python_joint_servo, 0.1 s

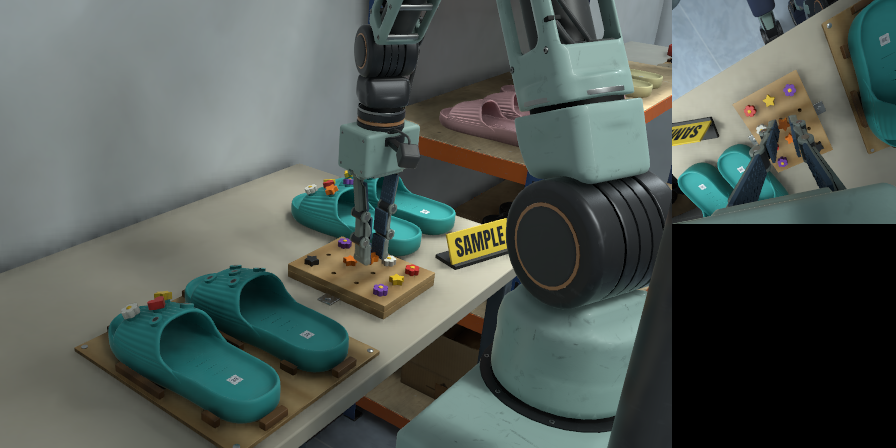R joints 21 24 -9 118 5 39 -22, 399 -203 62, 0 -1 -100, 20 98 -1, 20. Torso joints 308. Base. Camera -152 570 535, 57 -71 -42, -77 -64 5
arm.servo_j([0.371, 0.412, -0.149, 2.057, 0.087, 0.673, -0.379])
arm.gripper.move(0.020)
torso.move(0.308)
base.move(0.000, 0.000, 0.000)

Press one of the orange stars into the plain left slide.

arm.servo_j([0.235, 0.355, -0.171, 2.056, 0.010, 0.747, -0.224])
arm.gripper.move(0.000)
